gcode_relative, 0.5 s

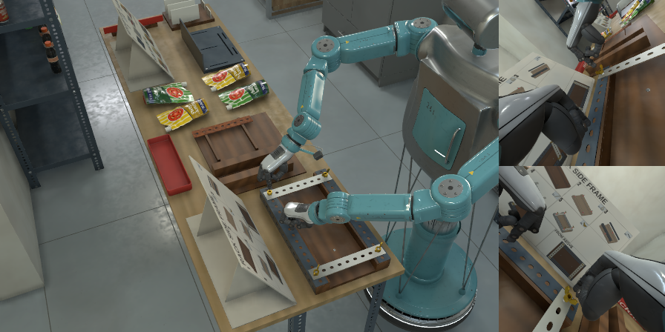R 640 -116 946, 17 2 -98, 98 8 17, 0, tips 21 44 80, 18 47 124, 6 44 75. L 641 48 919, 11 -13 -99, -63 76 -17, 0, tips 21 -44 80, 18 -46 124, 6 -44 75. Base. Camera 1116 949 2178, -26 -67 -70, -92 39 -3

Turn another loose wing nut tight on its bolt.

T1 G91 G1 X-8.8 Y3.7 Z-2.0
T2 G91 G1 X0.0 Y-0.1 Z-6.0
